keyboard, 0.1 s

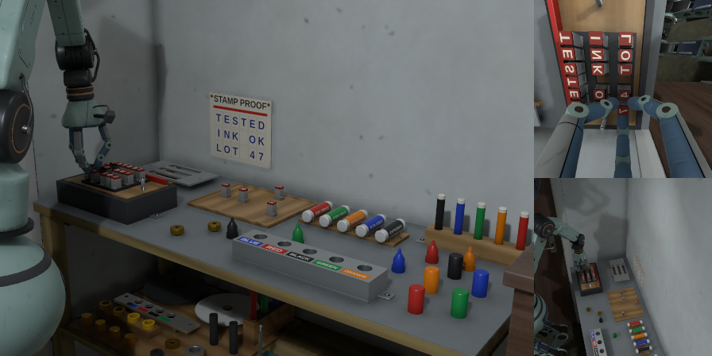R -400 422 1456, 7 100 -4, -91 4 -41, 14, tips 0 -15 146, 14 8 146, -12 7 146. Base. Camera 517, 0 29 96, 100 -1 0

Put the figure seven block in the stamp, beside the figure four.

> f2 x14
